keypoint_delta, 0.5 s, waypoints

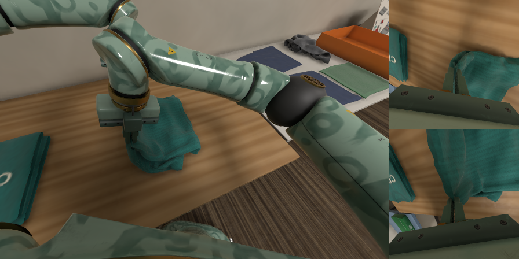R -166 294 184, -32 94 -13, 86 35 37, 5. L -252 293 401, -31 94 -14, 86 34 37, 6. Base. Head 9 54. Camera 448, 0 81 58, 100 0 0

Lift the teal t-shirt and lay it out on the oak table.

R500500500487495495513505505 L499500500497499498504502501 B500500500 E499497
